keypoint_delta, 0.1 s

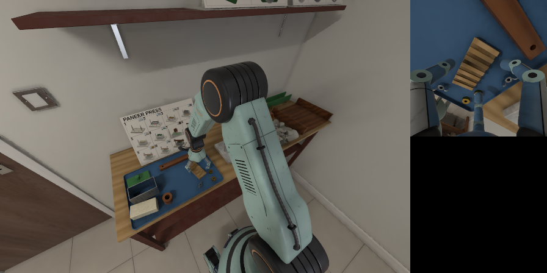R -43 670 430, 0 100 0, 74 0 68, 91, tips 0 -56 147, 46 26 147, -45 26 147. Base. Camera 712, 0 71 70, 100 0 0

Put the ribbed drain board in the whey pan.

R500504500503500503497500497t500499500i495497499m505497499 B500500500
